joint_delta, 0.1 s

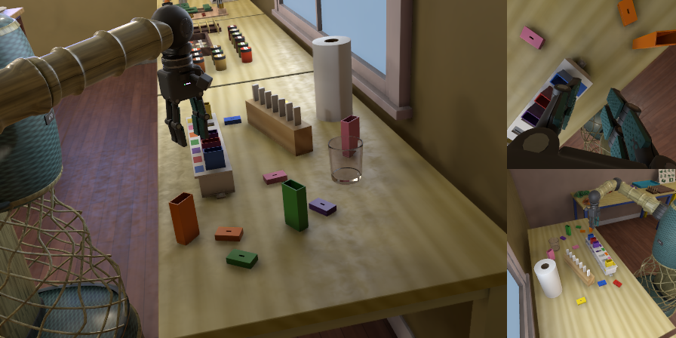R joints 117 63 76 117 105 93 -71, 630 -306 169, 0 0 -100, -82 -57 1, 43. Torso joints 554. Camera 802 -1383 604, -3 89 -45, 99 -2 -11

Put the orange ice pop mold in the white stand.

R510520490501495506570500
